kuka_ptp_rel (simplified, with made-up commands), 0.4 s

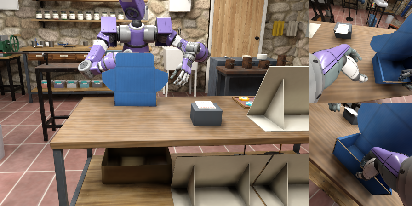R joints 67 30 -59 124 18 -94 59, 461 -37 47, 2 0 -100, 99 14 2, 7, tips 15 34 124, 21 56 126, 4 56 125, -13 58 122. L joints 66 54 -32 108 71 -68 58, 527 173 128, -15 -62 -77, -96 -9 26, 61, tips 15 -12 125, 21 -86 126, 4 -89 125, -12 -93 121. Torso joints 399. Base. Camera 1902 -138 416, -95 14 -29, 14 99 1

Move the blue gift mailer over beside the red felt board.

R: PTP_REL {A1 -0.38, A2 0.74, A3 -0.98, A4 2.80, A5 -3.52, A6 -0.29, A7 0.89}
R: GRIP(0.0)
R: SET_thumb({thumb_x 1.1, thumb_y 9.6, thumb_z -2.7})
R: SET_index({index_x 0.1, index_y -6.7, index_z -2.3})
R: SET_middle({middle_x 0.0, middle_y -3.2, middle_z -0.8})
R: SET_ring({ring_x 0.0, ring_y -7.4, ring_z 0.2})
L: PTP_REL {A1 2.46, A2 12.29, A3 0.78, A4 8.35, A5 -4.53, A6 0.30, A7 -13.12}
L: GRIP(74.6)
